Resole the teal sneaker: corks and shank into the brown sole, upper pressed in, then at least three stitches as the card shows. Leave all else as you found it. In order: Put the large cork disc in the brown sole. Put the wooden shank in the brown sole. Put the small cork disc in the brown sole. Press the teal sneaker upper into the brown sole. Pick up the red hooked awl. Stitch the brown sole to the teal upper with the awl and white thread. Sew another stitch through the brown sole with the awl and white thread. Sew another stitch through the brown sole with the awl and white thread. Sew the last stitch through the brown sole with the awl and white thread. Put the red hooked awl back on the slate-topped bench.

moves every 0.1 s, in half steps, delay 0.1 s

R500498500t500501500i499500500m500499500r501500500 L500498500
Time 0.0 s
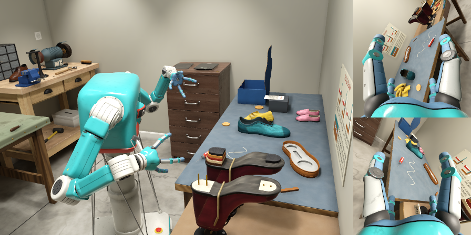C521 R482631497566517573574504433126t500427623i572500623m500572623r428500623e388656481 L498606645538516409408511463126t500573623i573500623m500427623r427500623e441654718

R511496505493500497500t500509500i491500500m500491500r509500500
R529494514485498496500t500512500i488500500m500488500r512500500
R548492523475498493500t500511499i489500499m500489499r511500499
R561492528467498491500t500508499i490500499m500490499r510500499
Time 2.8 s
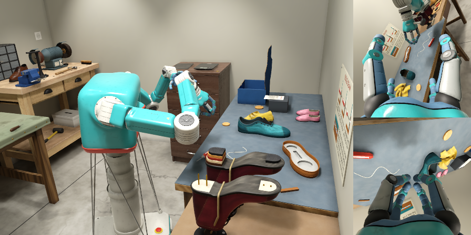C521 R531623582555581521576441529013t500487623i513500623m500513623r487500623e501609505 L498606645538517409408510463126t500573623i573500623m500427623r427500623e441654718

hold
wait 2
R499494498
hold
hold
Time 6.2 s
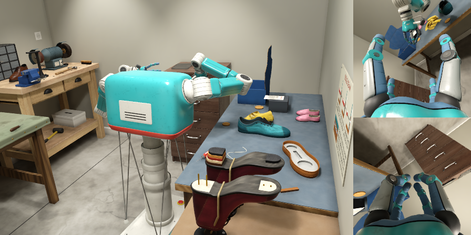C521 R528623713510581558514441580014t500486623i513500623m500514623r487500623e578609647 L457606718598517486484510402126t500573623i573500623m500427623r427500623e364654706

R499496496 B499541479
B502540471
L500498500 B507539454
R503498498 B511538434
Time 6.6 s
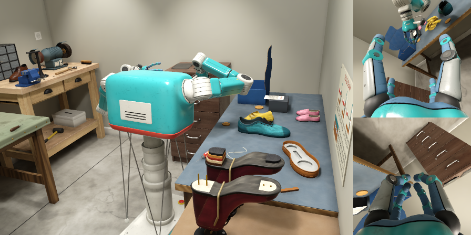C521 R531623713512581557517441579014t500486623i513500623m500514623r487500623e579609647 L460606720597516483482510402126t500573623i573500623m500427623r427500623e367654709

L503498498 B514537420
B517534411
L503498501 B520532403
R502498499 B522528397
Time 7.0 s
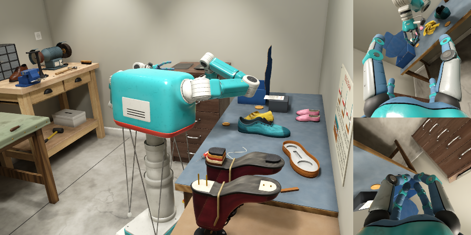C521 R548623707521581555529441576014t500486623i513500623m500514623r487500623e585609636 L479606724594516469467511406126t500573623i573500623m500427623r427500623e383654727

L502498499500502500500 B523525394
R502498499 L502498499 B523522393
B524518394
B524515396
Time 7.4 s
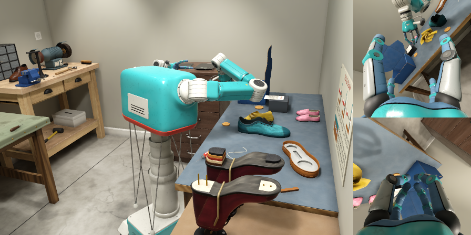C521 R570623693533581549545441567014t500486623i513500623m500514623r487500623e590610616 L507606726584516448446511417126t500573623i573500623m500427623r427500623e414654750

B524512400
B523509405
B520506413
B517504423
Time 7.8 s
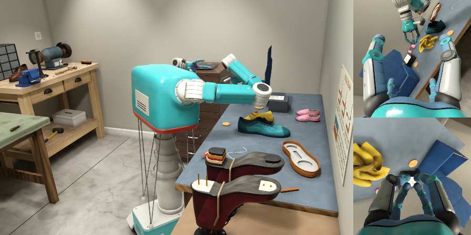C521 R588623676542581541558441556014t500486623i513500623m500514623r487500623e591610596 L532606722571516431429510430126t500573623i573500623m500427623r427500623e447654765

B515501442
L498498501500498500500 B512499459
R499498503 L498498501 B508498473
B504497487
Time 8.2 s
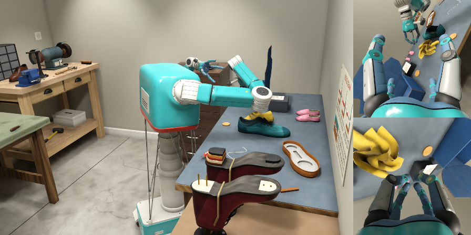C521 R596623662547581534566442547014t500486623i513500623m500514623r487500623e587610581 L548606716560517422420510440126t500573623i573500623m500427623r427500623e472654771

R494496502 L493496500
R496496501
hold
hold
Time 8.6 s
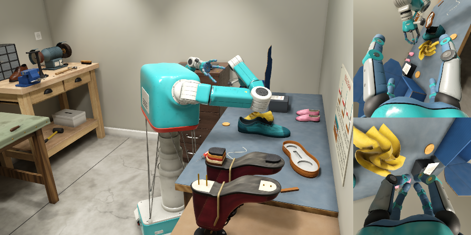C521 R596623662548581534566441546014t500486623i513500623m500514623r487500623e586610580 L549606715559516421420511442126t500573623i573500623m500427623r427500623e476654772

hold
hold
R500510522495504496500 B500500500
R504524548492508491500
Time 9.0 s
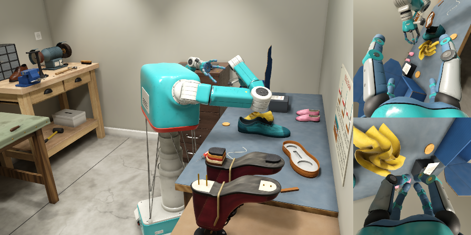C521 R597623662548581533567441546014t500486623i513500623m500514623r487500623e586609580 L549606715559517421420510442126t500573623i573500623m500427623r427500623e476654772

R506536569488512489500
R507542578486512487500
R511546582485514486500
R517548581486514487500
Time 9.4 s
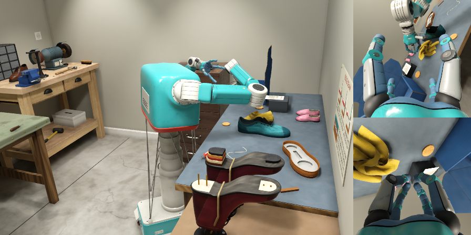C521 R599632677557579521566441546014t500486623i513500623m500514623r487500623e585610596 L549606715559517421420510441126t500573623i573500623m500427623r427500623e476654772

R523548576490510490500
R528550573494506492500
R534552571495504493500
R538550569494504495500
